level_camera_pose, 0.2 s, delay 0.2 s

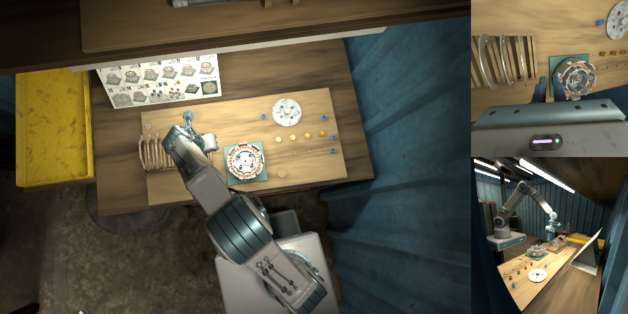R -82 992 219, 31 94 12, 93 -33 19, 12. Base. Camera 1128, 0 98 19, 100 0 0
R480748305531594512593467519012 B500500500

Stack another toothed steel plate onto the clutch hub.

R477745311505600501599495515012
